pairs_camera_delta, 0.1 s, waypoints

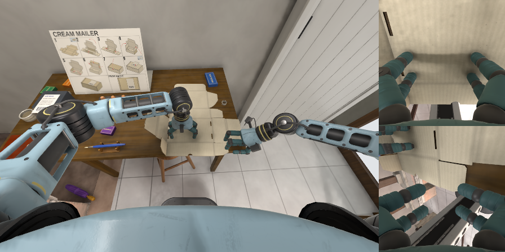R 157 86 578, -69 41 59, 72 40 56, 40, tips 19 -28 112, 19 28 112, -19 28 112, -19 -28 112. L -29 33 646, 0 52 85, 100 0 0, 84, tips 18 50 131, 19 -50 131, -19 -51 131, -19 51 131. Base. Head 0 58. Camera 582, 0 -53 -85

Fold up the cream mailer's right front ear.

R: position x=+5 y=+6 z=+10 rotation rx=+0.0 ry=-0.2 rz=+0.2 grip=-1 thumb thumb_x=+0 thumb_y=+0 thumb_z=+0 index index_x=+0 index_y=+0 index_z=+0 middle middle_x=+0 middle_y=+0 middle_z=+0 ring ring_x=+0 ring_y=+0 ring_z=+0 | L: position x=+0 y=+6 z=+8 rotation rx=-0.3 ry=+0.5 rz=-0.2 grip=-1 thumb thumb_x=+0 thumb_y=+0 thumb_z=+0 index index_x=+0 index_y=+0 index_z=+0 middle middle_x=+0 middle_y=+0 middle_z=+0 ring ring_x=+0 ring_y=+0 ring_z=+0 | base forward=+0 left=+0 turn_left=+0.0 | head pan=-0.9 tilt=-1.0
